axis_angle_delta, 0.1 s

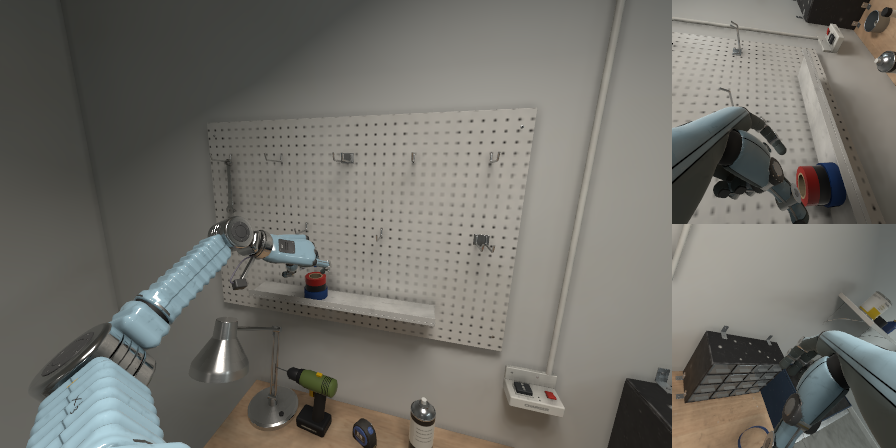R 614 46 1489, 0 0 -100, 100 0 0, 108, tips 16 23 126, 25 155 127, 7 155 127, -11 156 122, -28 156 103. L 305 752 1416, 18 69 -70, -96 26 0, 48, tips 16 -39 127, 16 -139 128, 7 -69 81, -9 -63 72, -21 -60 61. Camera 54 84 1709, 45 87 -22, 89 -46 0

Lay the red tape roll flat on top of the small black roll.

right position: 0.0 0.0 0.0; rotation: 0.09 -0.96 -0.26 0.1
left position: -2.9 -2.0 0.9; rotation: -0.95 0.29 -0.10 0.2; gripper: 4.8; thumb: -0.1 0.0 0.1; index: 0.0 0.0 0.0; middle: 0.0 0.0 0.0; ring: 0.0 0.0 0.0; little: 0.1 0.0 0.1
